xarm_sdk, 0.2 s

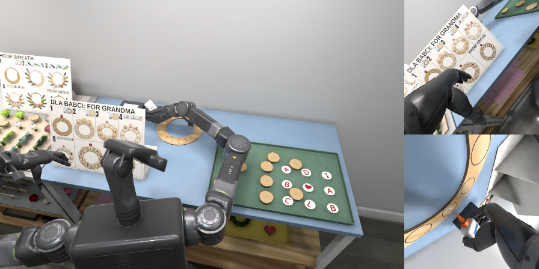R 747 -27 67, 87 42 -25, -49 80 -35, 38, tips 15 19 124, 21 72 126, 4 72 126, -12 72 122, -28 68 109. L 340 310 146, 3 -3 -100, -79 61 -4, 96, tips 15 12 123, 21 -106 124, 4 -106 125, -13 -107 122, -28 -104 102. Base. Camera -246 -168 880, 70 -7 -71, -11 -99 -1
right.set_servo_cartesian([747.1, -27.0, 67.0, -125.7, 64.3, -97.1])
right.set_gripper_position(333)
right.move_thumb(15.2, 19.2, 124.5)
right.move_index(21.1, 71.6, 125.6)
right.move_middle(4.0, 72.1, 125.8)
right.move_ring(-12.0, 71.6, 122.0)
right.move_little(-27.7, 68.0, 109.2)
left.set_servo_cartesian([339.8, 309.6, 145.7, -177.5, -0.4, -127.3])
left.set_gripper_position(850)
left.move_thumb(15.1, 12.0, 123.1)
left.move_index(21.1, -105.7, 124.2)
left.move_middle(4.0, -106.2, 125.3)
left.move_ring(-12.5, -106.9, 121.5)
left.move_little(-28.1, -104.4, 102.2)
base.move(0.0, 0.0, 0.0)

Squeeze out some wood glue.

right.set_servo_cartesian([747.2, -28.0, 67.1, -125.8, 64.4, -97.2])
right.set_gripper_position(201)
right.move_thumb(14.6, 31.8, 122.5)
right.move_index(20.8, 65.1, 124.3)
right.move_middle(4.1, 69.0, 124.6)
right.move_ring(-12.4, 69.8, 121.9)
right.move_little(-27.6, 67.9, 109.2)
left.set_servo_cartesian([339.7, 309.6, 145.7, -177.6, -0.3, -127.3])
